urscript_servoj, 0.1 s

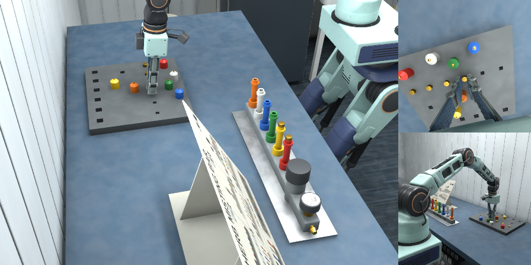R joints -14 58 -11 62 10 55 3, 697 99 45, 11 0 -99, -2 100 0, 14. Torso joints 374. Base. Camera 794 1314 834, -15 -77 -62, -98 20 -1
servoj([-0.2477, 1.0062, -0.1846, 1.0815, 0.1710, 0.9586, 0.0494])
rq_move(230)
set_torso([0.374])
set_base([0.000, 0.000, 0.0000])

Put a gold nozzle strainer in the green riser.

servoj([-0.2485, 0.9882, -0.1859, 1.0822, 0.1685, 0.9751, 0.0505])
rq_move(238)
